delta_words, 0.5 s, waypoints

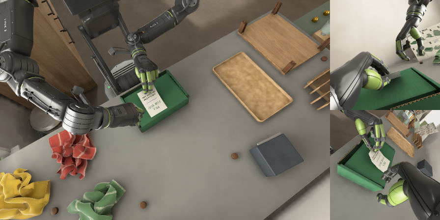R -166 607 224, -3 100 -1, 86 3 52, 38, tips 15 20 124, 24 73 125, 6 73 125, -10 40 66, -21 39 59. L -112 622 354, 12 63 -77, -43 73 53, 0, tips 15 -40 124, 24 -53 125, 6 -54 124, -10 -42 59, -21 -41 54. Base. Camera 741, -6 92 39, 100 6 0

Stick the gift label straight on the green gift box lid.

R right 0 open 1t500500500m500501500l500500500 L left 3 down 11 away 4 tipaway 0 open 1t500501500i500499500m500499500r500501505l500501503 B500500500
